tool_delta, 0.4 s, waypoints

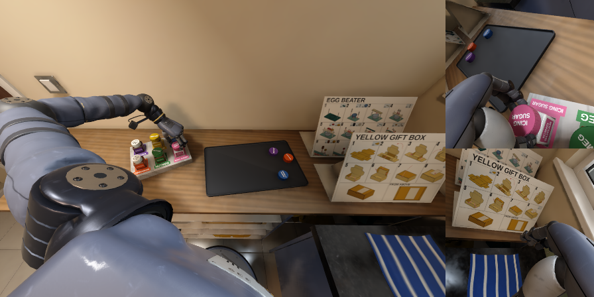R 499 266 -14, 0 100 0, 55 0 83, 96, tips 15 -12 123, 21 106 124, 4 106 125, -13 107 122, -28 104 102. L -219 535 463, 0 100 -1, -94 0 35, 37, tips 16 -20 124, 24 -72 125, 6 -72 125, -10 -43 56, -22 -42 51. Base. Head 34 50. Camera 635, 0 77 64, 100 0 0

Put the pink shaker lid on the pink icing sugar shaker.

R499499500500500500500 L501501501499500500485t503471492i498515496m500514495r500500500l501501501 E500500
